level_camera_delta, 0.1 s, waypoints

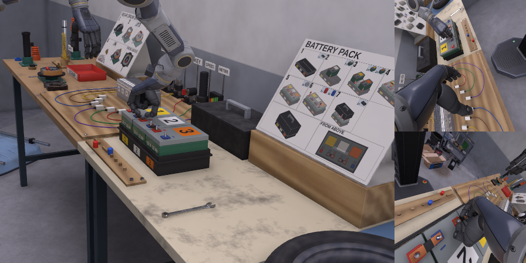R -139 424 1344, 0 100 1, -85 0 52, 8, tips 17 31 107, 18 64 108, 6 43 74, -10 40 66, -22 39 60. L -394 283 1646, -19 97 18, -69 -26 67, 85, tips 15 3 124, 21 -97 125, 4 -97 125, -12 -98 122, -27 -94 107. Base. Camera 534, 2 32 95, 100 -6 0

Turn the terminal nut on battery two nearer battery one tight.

R498506500499406500499t500500499i500500500m500500499r500500500l500500500 L500500501500500500501t500500499i500499500m500500500r500500500l499497499 B499501500
